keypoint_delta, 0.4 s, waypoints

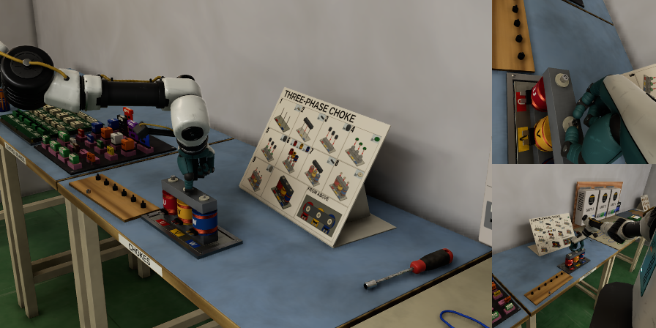R -131 563 1330, 0 100 0, -2 0 100, 4, tips 17 33 106, 18 60 108, 7 44 74, -10 40 66, -21 39 60. Base. Camera 663, 0 35 94, 100 1 0

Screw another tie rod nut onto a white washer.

R500502500500499503499500494t500500501i500499500m500500500r500500500l499500499 B500500500
